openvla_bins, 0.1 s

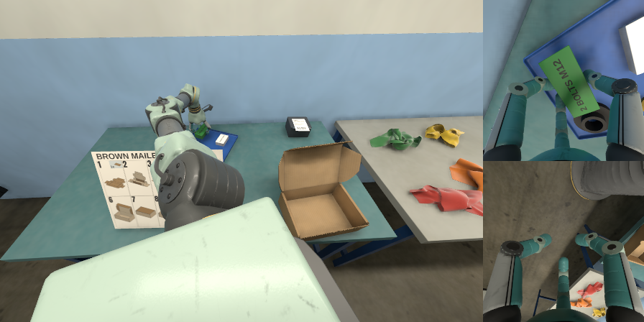R 397 379 62, 0 67 74, -1 -74 67, 44, tips 0 -30 147, 26 15 147, -26 15 147. L -238 -179 934, -3 52 86, 94 30 -14, 38, tips 0 42 147, 15 -14 143, -13 -14 143. Base. Head 69 48. Camera 629, 0 -67 -74

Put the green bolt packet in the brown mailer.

128 128 128 128 128 128 80 128 128 128 128 128 128 128 128 128 128 122 122 128 128 128 41 128 128 128 130 128 128 126 128 128 128 128 128 128 128
